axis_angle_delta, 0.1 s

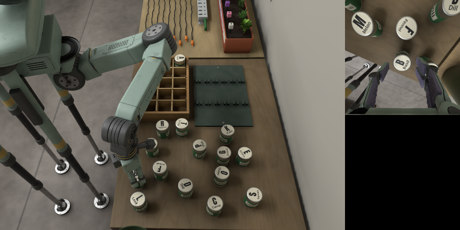R 401 -394 101, 1 0 -100, 25 -97 0, 66. Base. Camera 481 -780 930, 8 57 -82, 98 -19 -3

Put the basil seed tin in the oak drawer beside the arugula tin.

position: 0.1 0.0 -0.2; rotation: -0.36 0.93 0.06 0.3
base: 0.0 0.0 0.0
